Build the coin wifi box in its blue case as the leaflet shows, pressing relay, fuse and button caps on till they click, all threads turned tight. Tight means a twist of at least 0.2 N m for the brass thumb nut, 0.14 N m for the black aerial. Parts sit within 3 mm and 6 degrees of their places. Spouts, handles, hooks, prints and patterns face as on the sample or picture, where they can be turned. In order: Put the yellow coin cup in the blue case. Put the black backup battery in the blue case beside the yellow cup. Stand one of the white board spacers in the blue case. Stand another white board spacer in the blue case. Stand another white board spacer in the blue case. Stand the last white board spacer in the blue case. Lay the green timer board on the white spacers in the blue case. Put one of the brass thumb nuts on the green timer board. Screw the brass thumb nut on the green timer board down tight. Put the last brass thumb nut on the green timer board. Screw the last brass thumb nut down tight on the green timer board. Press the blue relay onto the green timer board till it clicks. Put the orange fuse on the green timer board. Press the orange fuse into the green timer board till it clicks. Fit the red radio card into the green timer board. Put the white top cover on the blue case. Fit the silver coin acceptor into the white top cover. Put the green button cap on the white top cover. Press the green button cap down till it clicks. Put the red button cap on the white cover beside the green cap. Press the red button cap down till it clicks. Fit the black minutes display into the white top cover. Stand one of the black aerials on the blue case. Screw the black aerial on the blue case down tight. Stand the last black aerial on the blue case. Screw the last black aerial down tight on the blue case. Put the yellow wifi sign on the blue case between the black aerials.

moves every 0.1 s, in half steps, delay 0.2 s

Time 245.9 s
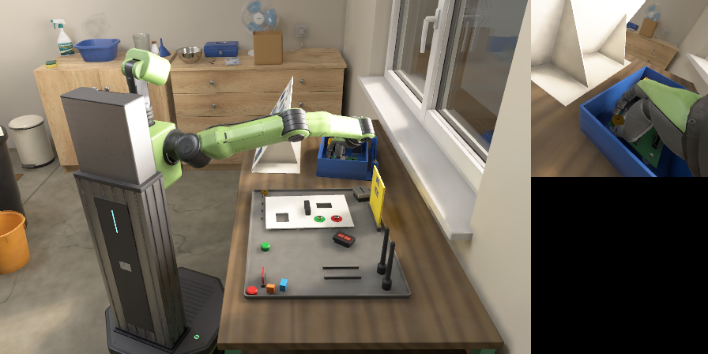C530 R563697620470595501486495599015t510532623i525561625m506562626r490541557e522635565

Rt512525491m499482492r500502499
R503502500500500500500t509519494i497489496m500486494r500501500
R503502500499498498500t503507499i499496499m500495499r500499500
R501502502499494496500t500499500i500501500m501501500
R501502502499492496500t500498500i500502500m500502500
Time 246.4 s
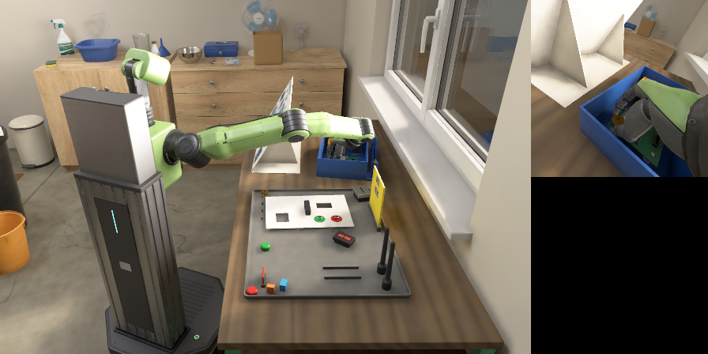C530 R563697620469595501486495599015t510531623i525561625m506562626r490543556e522635565

R500502500499492496500t500497500i500503500m500504500
Rt500497500i500503500m500504500
Rt502493501i499507500m500509500r500499505
R500500500500498500500t503496501m500509500
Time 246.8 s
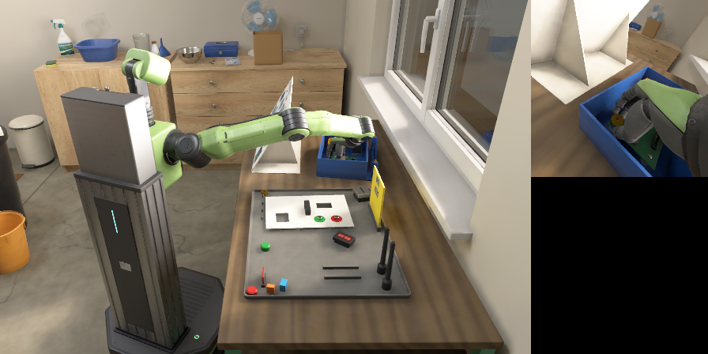C530 R563697620472596499481496598021t510528623i525565626m506564626r490542556e522635566

Rt504497501i499504500m500508500r500499506
Ri499501500r500500506
Rt502500500m500499500
Rm500497500r500500503
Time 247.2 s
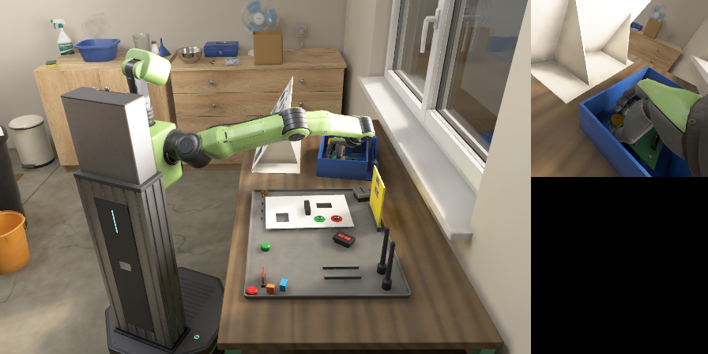C530 R563697620473596499480496598034t513523624i524571626m506574625r490540562e522635566

hold
hold
R500498500
R500494500e500494500
R500486500e500484500
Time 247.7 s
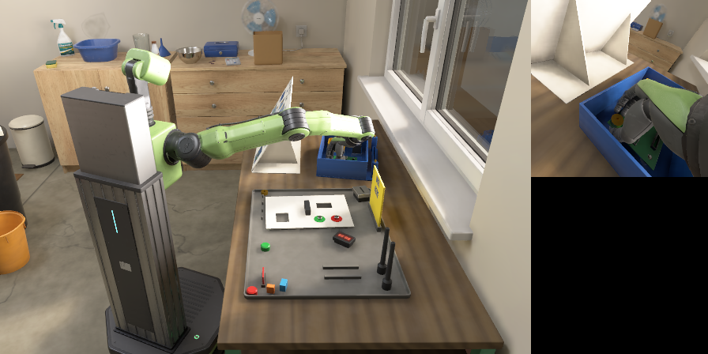C530 R563697620473596499480496598033t515523624i524571626m506571625r490540566e522635566

R498476501e500476500
R498470501e500468500
R500464500e500462500
R500456500e500458500
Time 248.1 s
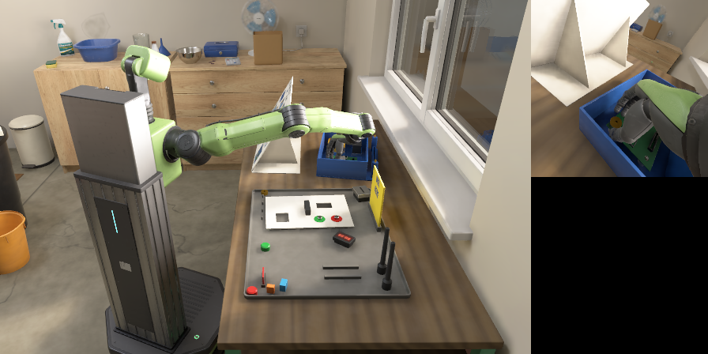C530 R563693620473596499480496598033t515523624i524571626m506571625r490540566e522632566

R500450500e498456501
R500448500e498456501
R500454500e500458500
R500460500e500458500
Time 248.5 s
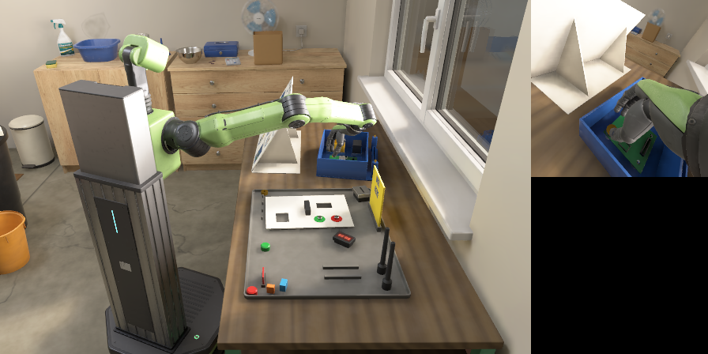C530 R563684620472596499480496598033t515523624i524571626m506571625r490540566e522624566

R498462501e500458500
R497460500e500458500
R499454498e500456500
R500452500e500454500
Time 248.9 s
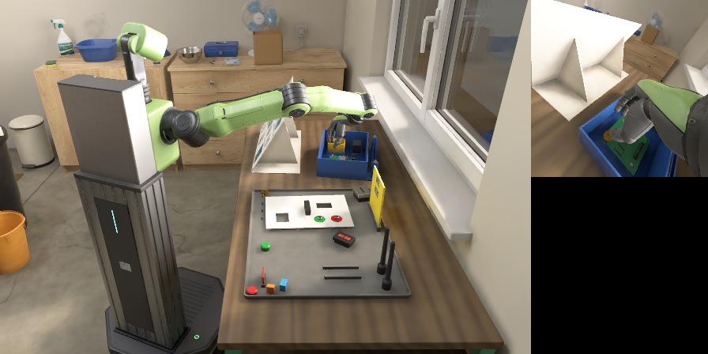C530 R563675620472596499480496598033t515523624i524571626m506571625r490540566e522615566

R500456500e500456500
R498456501e500456500
R500454500e500456500
R500454500e500456500
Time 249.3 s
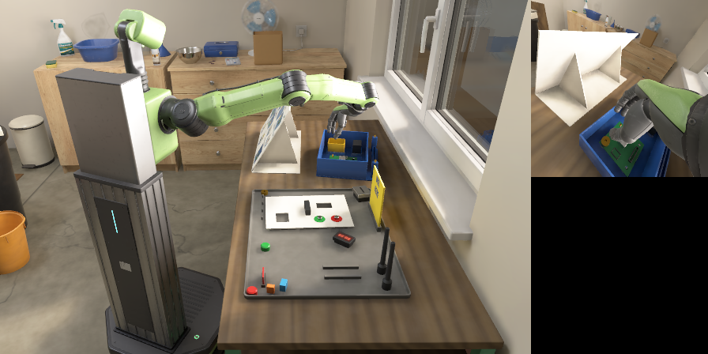C530 R563665620472596499480496598033t515523624i524571626m506571625r490540566e522605566

R500458500e500458500
R498460501e500458500
R497458500e500458500
R499456498e500456500
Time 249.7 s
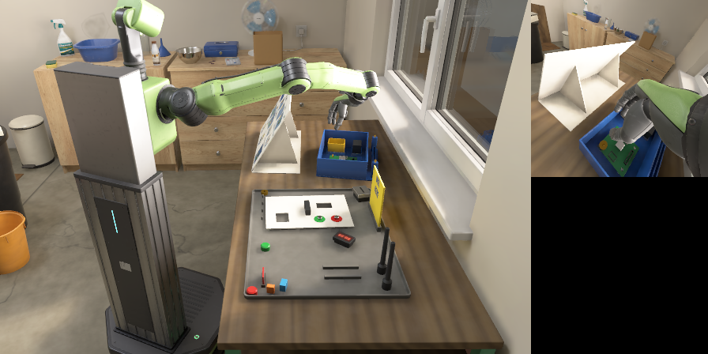C530 R563656620473596499480496598033t515523624i524571626m506571625r490540566e522596566

R500454500e500456500
R500456500e500458500
R500456500e500458500
R500458500e500458500
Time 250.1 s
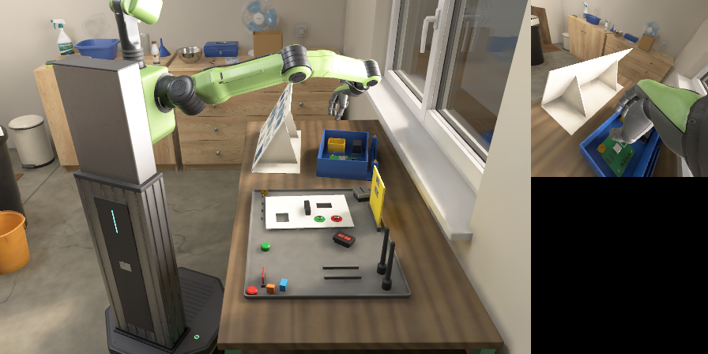C530 R563647620472596499480496598033t515523624i524571626m506571625r490540566e522587566

R498458501e500458500
R498460501e500458500
R498458501e500458500
R499458498e500458500
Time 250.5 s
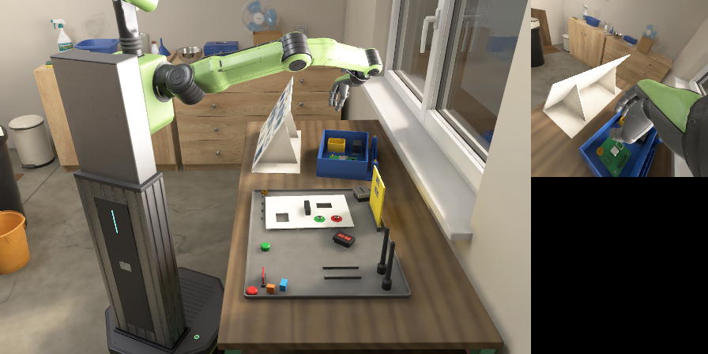C530 R563638620472596499480496598033t515523624i524571626m506571625r490540566e522578566

R499456498e500456500
R500452500e500454500
R498454501e500454500
R498452501e500454500
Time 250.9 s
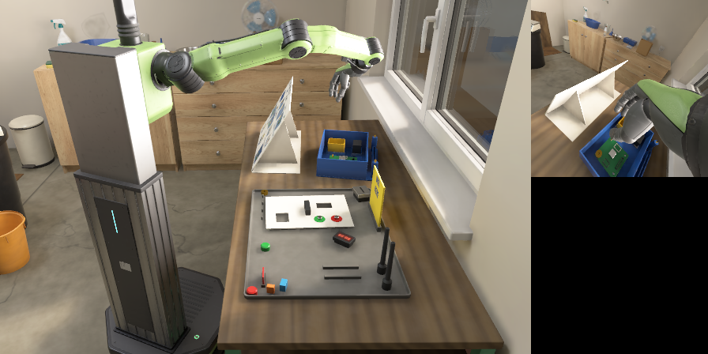C530 R563629620472596499480496598033t515523624i524571626m506571625r490540566e522569566

R500454500e500456500
R500456500e500458500
R500462500e500460500
R500466500e502462499
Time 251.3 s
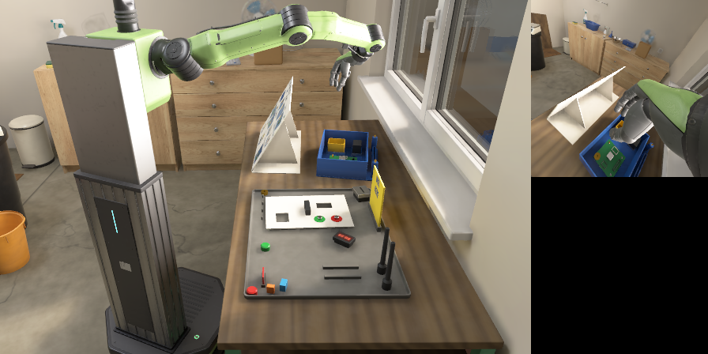C530 R563619620472596499480496598033t515523624i524571626m506571625r490540566e522559566

R499474498e502466499
R498482501e502474499
R498490501e500486500
hold
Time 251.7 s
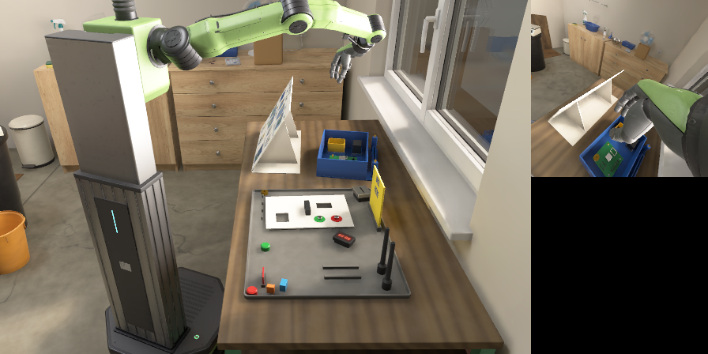C530 R563613620473596499480496598033t515523624i524571626m506571625r490540566e522551566

hold
hold
hold
B500500496
B500500483
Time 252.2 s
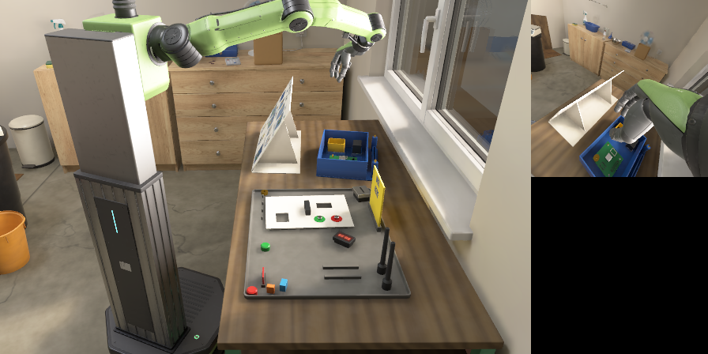C530 R563612620473596499480496598033t515523624i524571626m506571625r490540566e522550566

B500500464
R502500493 B500500448
B500500441
B500500444
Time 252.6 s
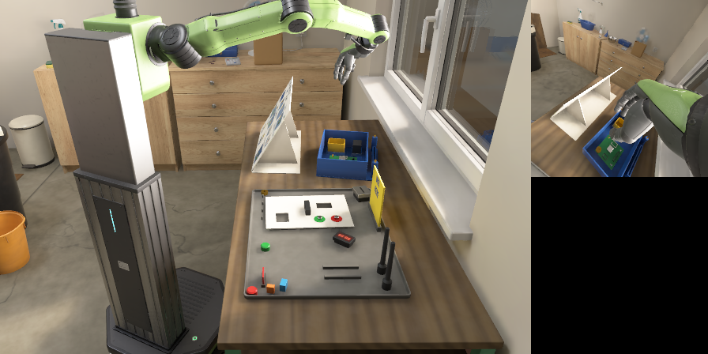C530 R566612609473596500487496599033t515523624i524571626m506571625r490540566e522550560

B500500456
B500500475
R499498507
R501498508
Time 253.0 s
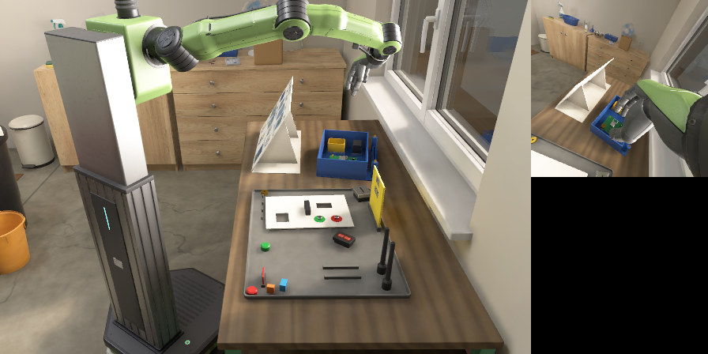C530 R570612582473596505502495600033t515523624i524571626m506571625r490540566e519550540

hold
hold
R498500499
hold
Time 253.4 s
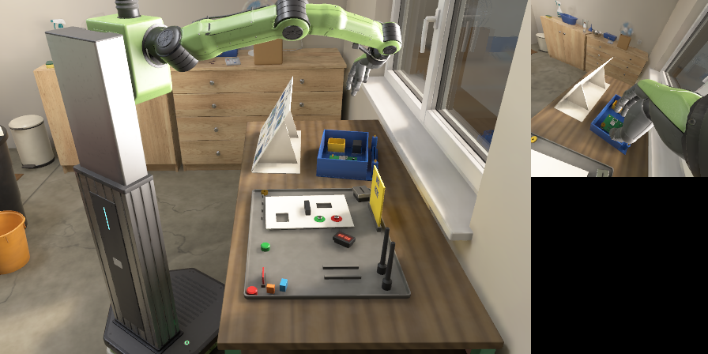C530 R570612582473596505502496600033t515523624i524571626m506571625r490540566e519550539

hold
hold
R500478500t500497500i500503500m500502500
R500466503502500501500
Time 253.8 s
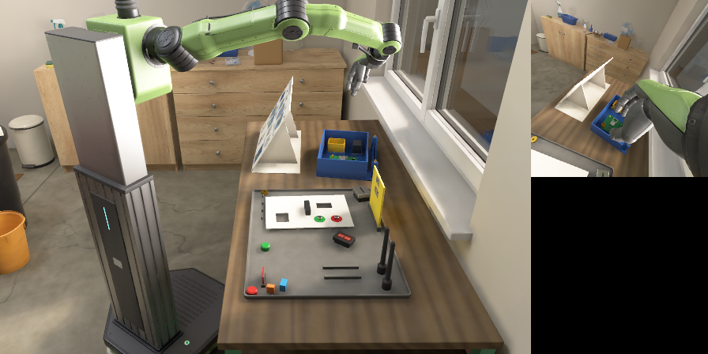C530 R570612582473596505502496600033t515523624i524571626m506571625r490540566e519550539

R500500513501504498500i500502500
R496554523501510496500
R495590527500514494500
R489600525501516493500
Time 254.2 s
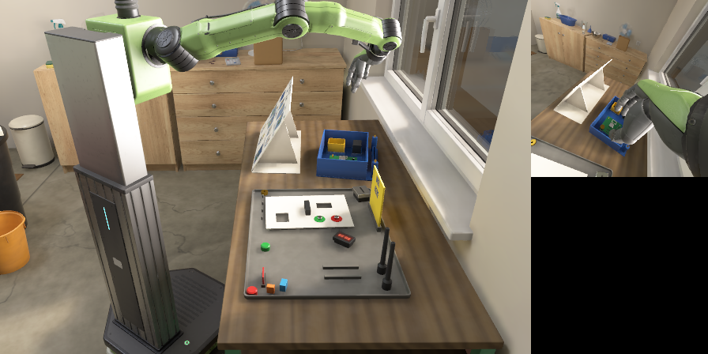C530 R570611584473596506504495600038t514520624i524573626m506573625r490540566e519549539

R482604521501516493500
R473604516502516491500
R467602514502518491500
R461600509499518492500
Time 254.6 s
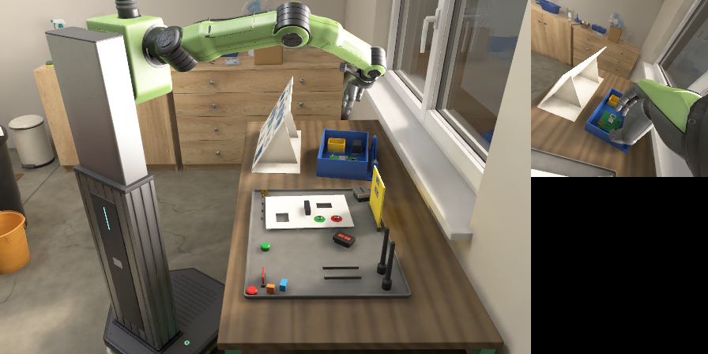C530 R567632589478597509515494599038t514520624i524573626m506573625r490540566e519553535

R455598503499518492500
R446594501499518492500
R439590497498520490500
R433584492498520490500
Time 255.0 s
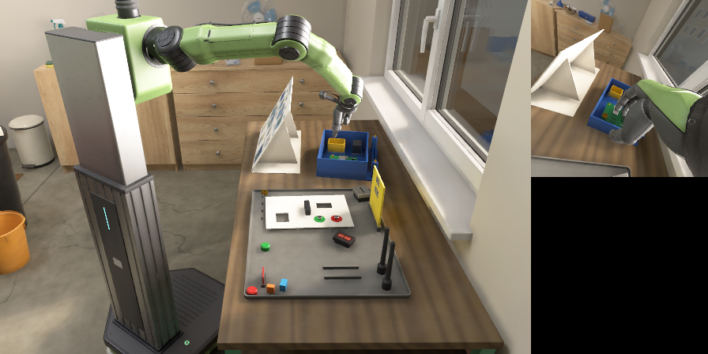C530 R559653590485598511527493596038t514520624i524573626m506573625r490540566e518560529

R428576488496522489500
R424568484496522489500
R419560480495522490500
R415552476495522490500
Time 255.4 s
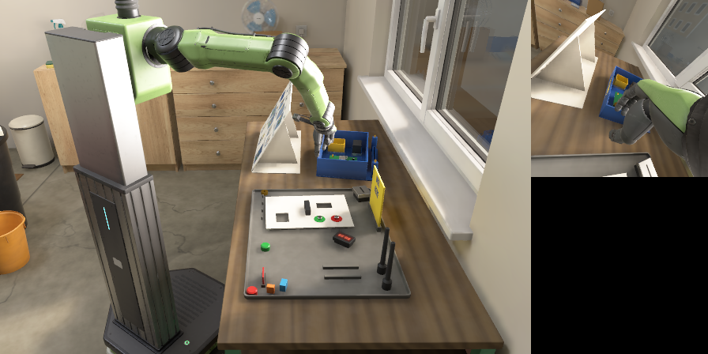C530 R545671589494599511541493591038t514520624i524573626m506573625r490540566e515570520

R410544473492524491500
R408538468491524492500
R405534466491524495500
R407534467491524498500
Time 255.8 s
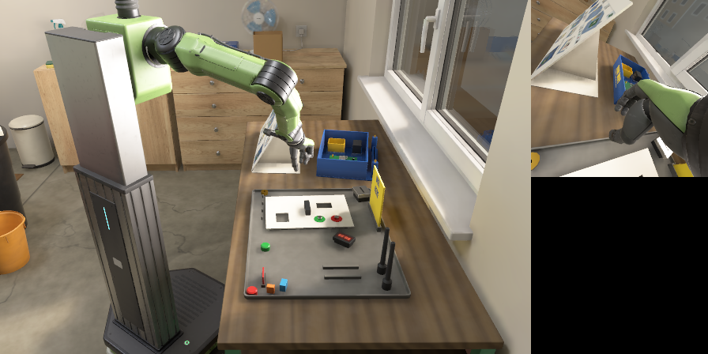C530 R527681583502600507555493583038t514520624i524573626m506573625r490540566e507583508

R413536472493520499500
R423540481496516502500
R439540495499512502500
R452538504500508503500
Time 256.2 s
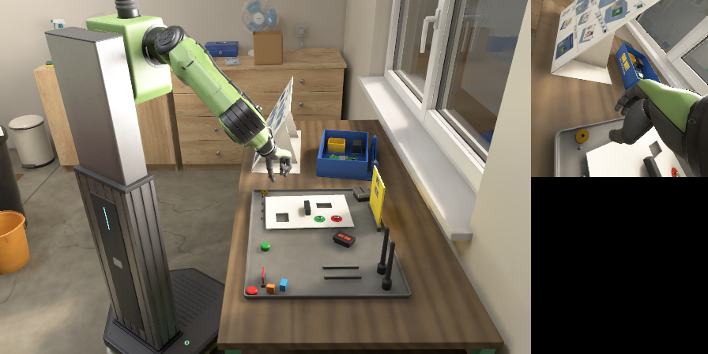C530 R508689577505600501567496574038t514520624i524573626m506573625r490540566e487603494

R465534507503504503500
R475528507503502503500
R488516505
R494506500502500501500
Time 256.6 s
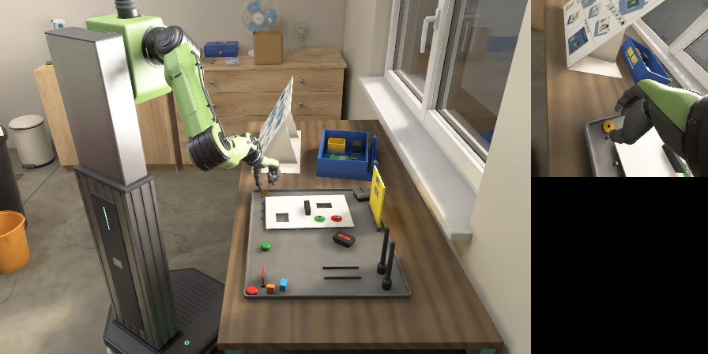C530 R499696578503600501571497570038t514520624i524573626m506573625r490540566e465620492

hold
hold
hold
hold
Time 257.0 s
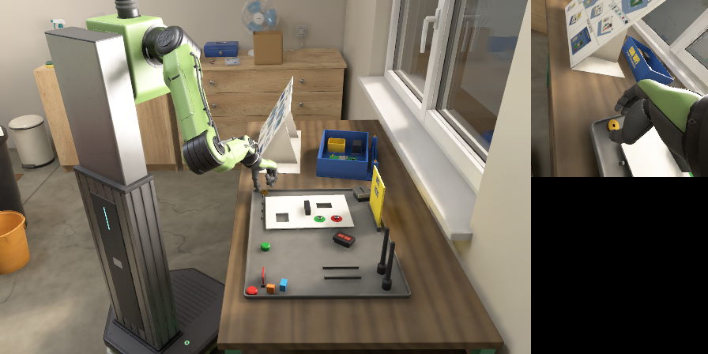C530 R497698578502600502571497570038t514520624i524573626m506573625r490540566e461623493

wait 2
R500512497
R497522495
R497524497
R498520499500502500500t501504500i500495500m500496500
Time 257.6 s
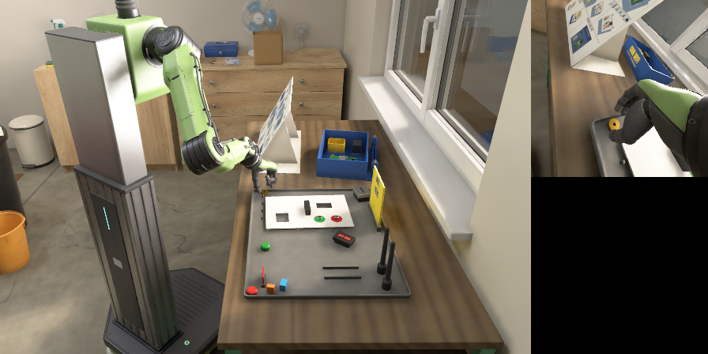C530 R497699578502600502571497570038t514520624i524573626m506573625r490540566e461623493

Rt501505500i500494500m500495500
Rt500505500i500497500m501497501
Rt500504500i500500499m501497501
Rt500504500m501498501
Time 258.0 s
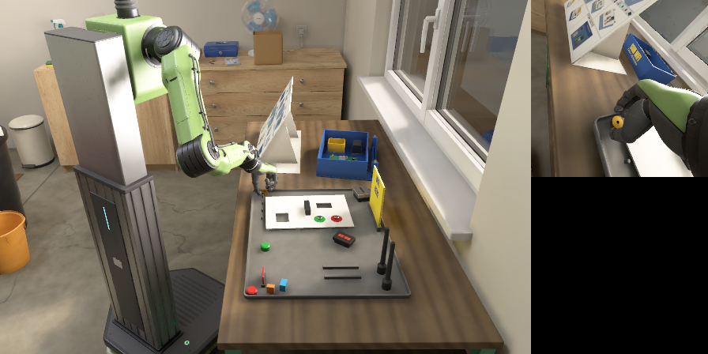C530 R497702578503600503572496570029t515524624i524570626m506567624r490540566e458626494

Rt500504500i500501500m500497501
Rt500504500m500496500
Rt499500500m500501500
Rt500507498i499495499m500497498r500500499
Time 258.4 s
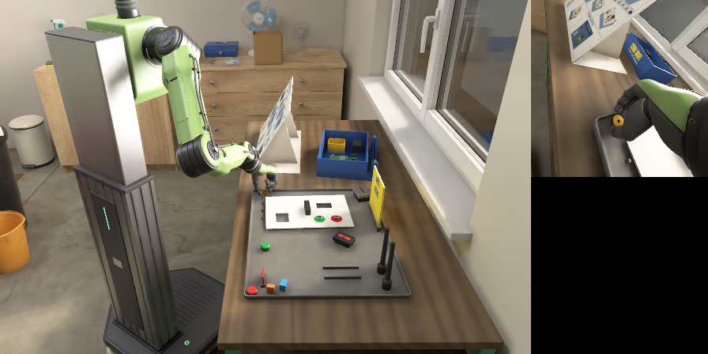C530 R497702578502600503572496570025t515528624i524572625m506564625r490540566e457626494

Rt501515495i498491498m500494497r500500497
Rt502520493i498488497m499490496
Rt501517495r500500497
Rm499488495r500500497
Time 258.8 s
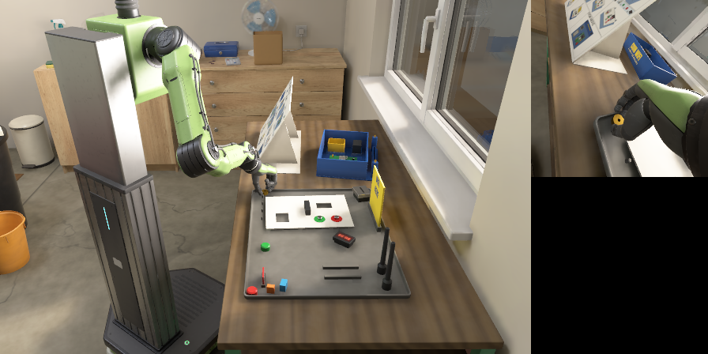C530 R497702578502600503572497570021t516531623i524571625m506564625r490540564e457626494

R500502497
Rr500500497
Rt499515495
R500500497t498515495r500501497
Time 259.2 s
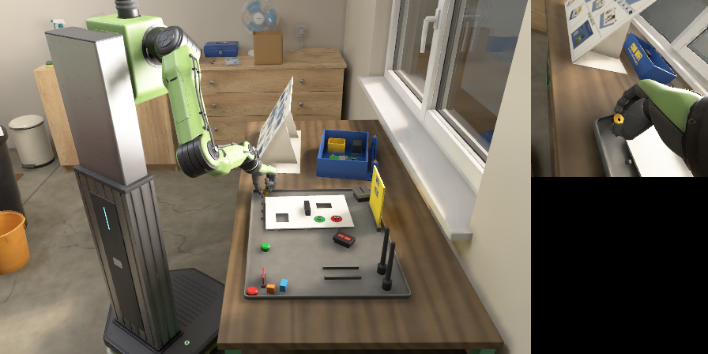C530 R497702578502600503572496570019t517532623i524569625m505564625r490540561e457626494

R500492497e500490500
R500476497e497474500
R498464499t499516495m501487495r500501499e497462500
R497464500t498513496i500499500r500501499e497464500
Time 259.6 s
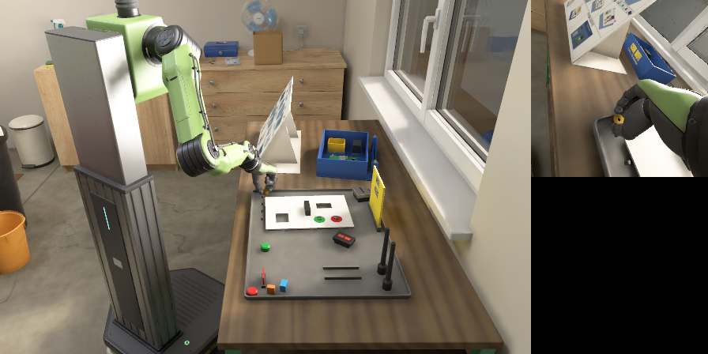C530 R497701577502600503572497570017t516533623i523566624m505565625r490541557e457625494

R499476502t498510497i500501501m500489496e500478500
Rt498511497r500501499
hold
Rt499507498m500491497
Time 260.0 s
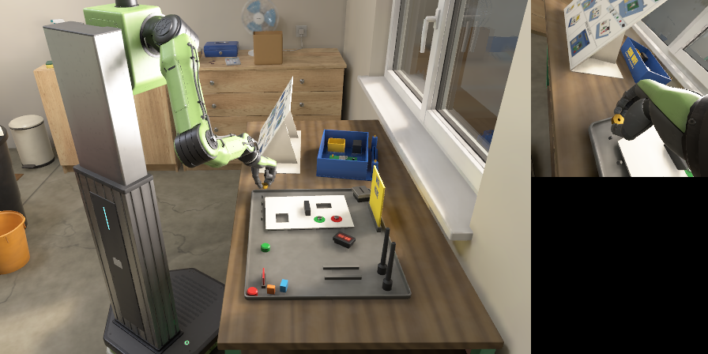C530 R497695577502600502572497570018t515532624i523565624m506565625r490542556e457618494

Rt499505499m500492498
hold
R503490500
R508474497497498500500t499509498i500499500m500492497
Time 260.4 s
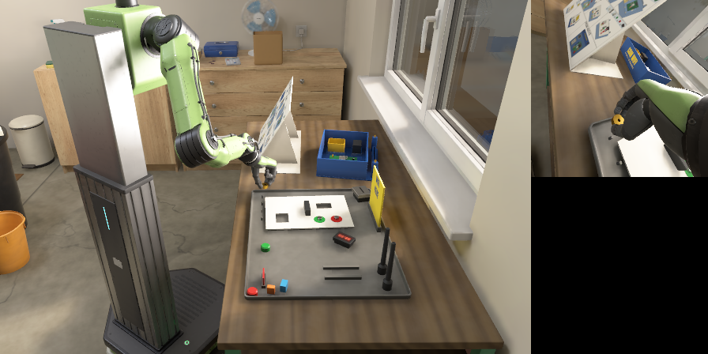C530 R497695577502600502572497570019t514530624i523565625m506564626r490543556e457618494

R520464489496498499500
R534460482496498499500
R552466476494498500500
R569474475496496502500
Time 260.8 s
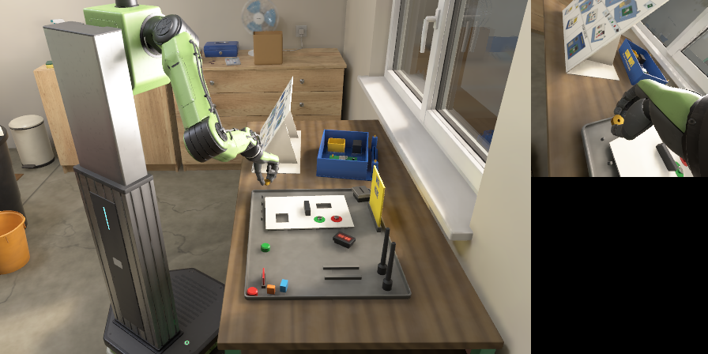C530 R500690576503600500571498570019t514530624i523565625m507564626r490543556e463613492

R583486474497496503500
R590498472500496503500
R594506468502496504500t501509498
R595506463502496504500t501510498i500499500m499491497
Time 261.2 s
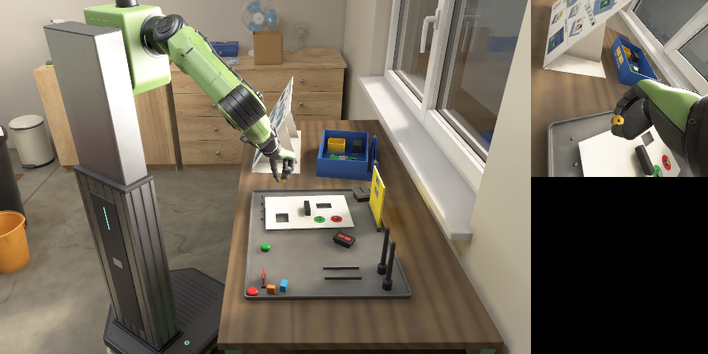C530 R515685570501600499569500572019t514530624i523564625m507564626r490543556e487594494

R595502458503498505500t501512497i500498500m499490496
R592498455503498505500t501514496i500497499m499489495
R590492451503498505500t501516495i500496499m499487495
R585486447505498504500t501518494i500496498m499487494
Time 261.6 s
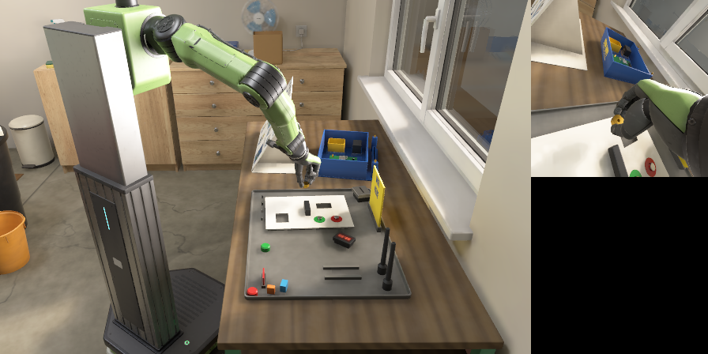C530 R535686562497600500567502574018t515531625i523564625m506564626r490543556e500582501

R581480440505500504500t501520493i499495498m500486494
R576472436505500504500
R570466434503500505500t500519493i499496499
R563462430503500505500
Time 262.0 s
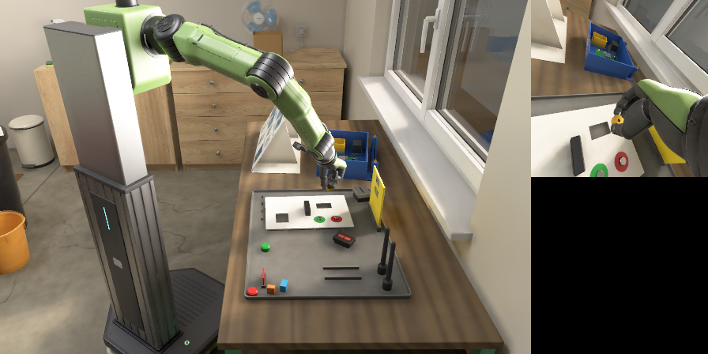C530 R553683550493600504567502575016t516531624i523563624m506564626r490543556e504577505

R556456426503500505500
R547452424505500504500
R538450422505502504500
R530446420505502504500
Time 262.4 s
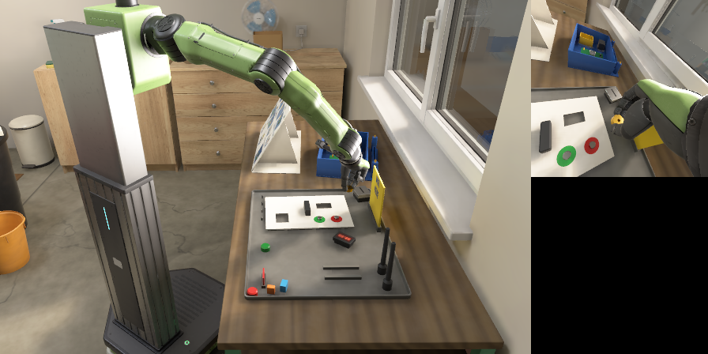C530 R565674536489599507566502575017t516531624i523563624m507564626r490543556e506575507

R521446418505502504500t500516495i500498499m499487494
R511448417505502504500t500518494i500497499m499486494
R500454421503502503500t500519493i500496499m499485493
R493462428503504503500
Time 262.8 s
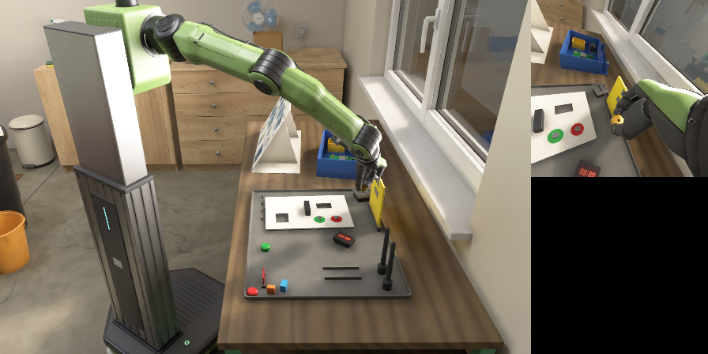C530 R571664519486598510567501574017t516531624i523563624m507564626r490543556e506576506

R489474443
R488484455501502498500
R491490471501502498500t499516495i499498500m499487494
Rt499513496i499500500m499488495
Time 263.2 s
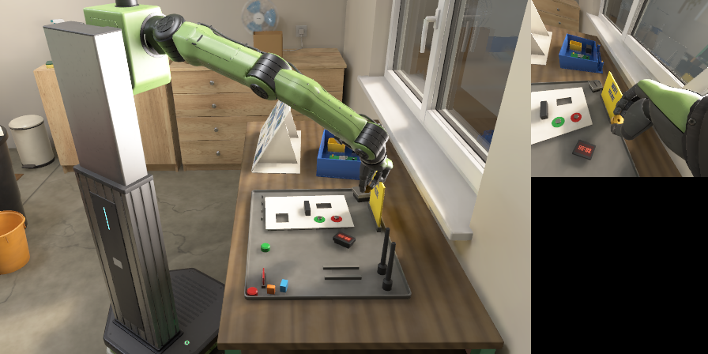C530 R570656505485598513569501573017t516531624i524563624m507564626r490543556e504578504

hold
R499500502499500502500
hold
hold
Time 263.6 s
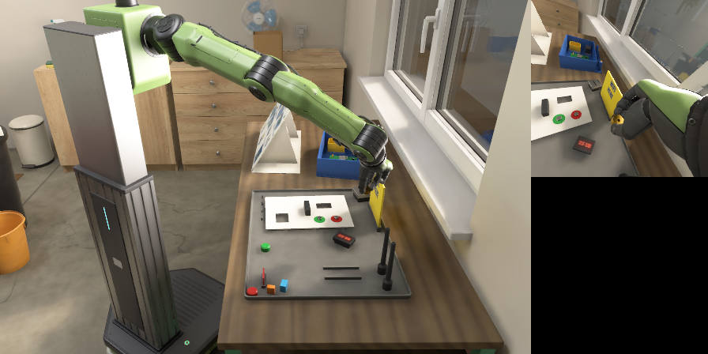C530 R569656502486598514569500572017t515531624i523564624m507564626r490543556e503579504

B500500503
B500500511
B500500522
R502500504 B500500535
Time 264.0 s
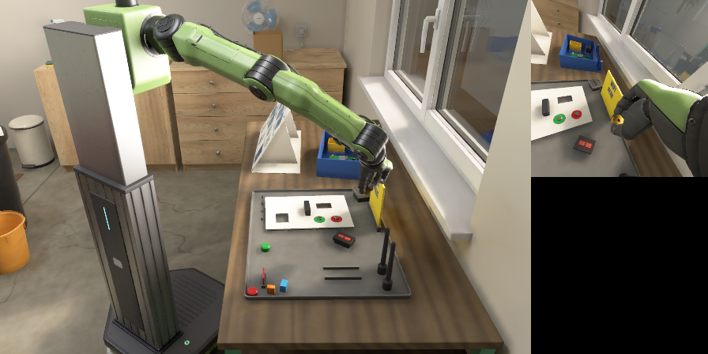C530 R569656503485598513569501573017t515531624i523564624m507564626r490543556e503579504

B500500546
R500498506 B500500556
B500500564
R500498503 B500500570
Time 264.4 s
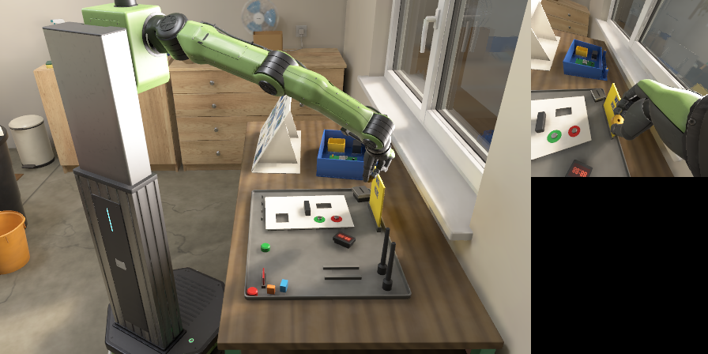C530 R575656522484598512561501580017t515531624i523564624m507564626r490543556e509579514

R500500503 B500500575
B500500580
B500500581
R498498501 B500500581
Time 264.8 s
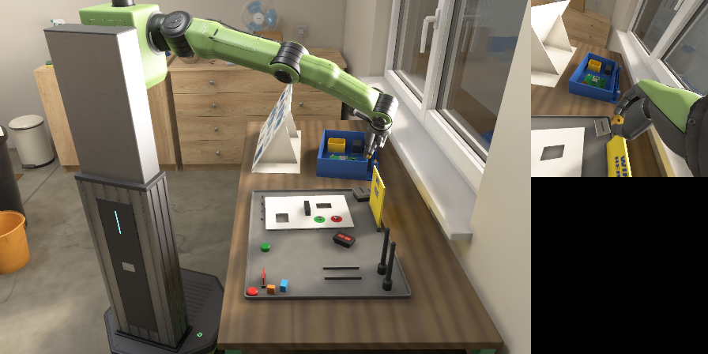C530 R581656561482598508543501590017t515531624i523564624m507564626r490543556e517578538

B500500579
B500500575
B500500569
B500500561
